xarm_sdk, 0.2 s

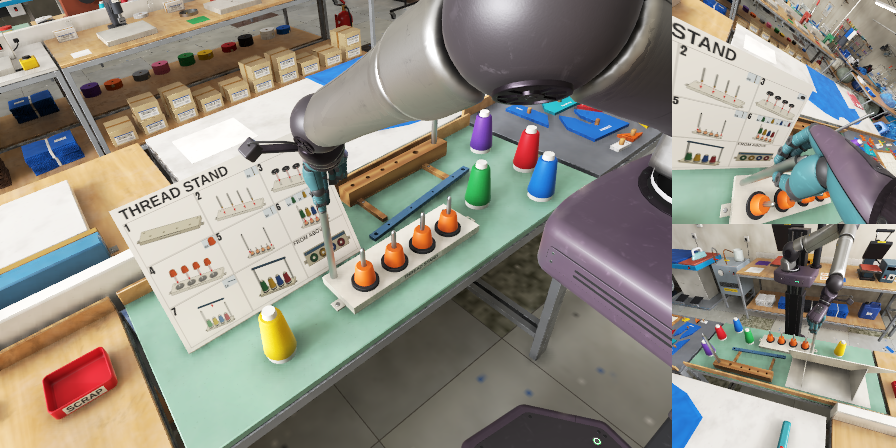R 478 309 222, -1 1 -100, 93 -37 -1, 7, tips 15 35 124, 24 57 125, 6 56 126, -10 42 56, -22 41 51. Base. Camera -110 528 690, 71 -29 -64, -46 -88 -11
arm.set_servo_cartesian([478.5, 308.9, 221.6, -179.2, -0.4, 68.4])
arm.set_gripper_position(65)
arm.move_thumb(15.4, 34.5, 124.3)
arm.move_index(23.8, 57.5, 125.4)
arm.move_middle(6.1, 56.2, 125.9)
arm.move_ring(-10.4, 41.9, 56.3)
arm.move_little(-21.7, 40.9, 51.4)
base.move(0.0, 0.0, 0.0)

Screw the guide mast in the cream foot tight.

arm.set_servo_cartesian([477.9, 310.3, 221.9, -179.9, 0.0, 33.9])
arm.set_gripper_position(0)
arm.move_thumb(17.0, 48.9, 119.6)
arm.move_index(22.4, 51.4, 123.4)
arm.move_middle(5.8, 49.6, 122.6)
arm.move_ring(-10.6, 42.1, 55.9)
arm.move_little(-21.2, 40.9, 51.5)
base.move(0.0, 0.1, 0.0)
